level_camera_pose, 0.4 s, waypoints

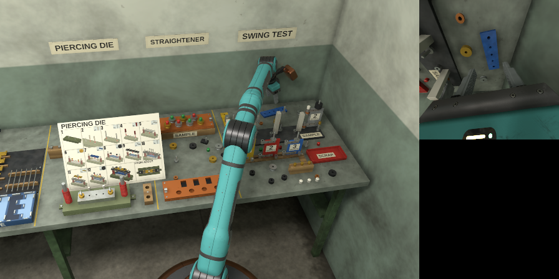R 372 1181 1667, 26 96 13, -45 0 89, 60. Base. Camera 1300, 2 67 75, 100 -3 0
R593795667526596513455500589060 B500500500

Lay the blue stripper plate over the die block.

R601811673528595513460500591060
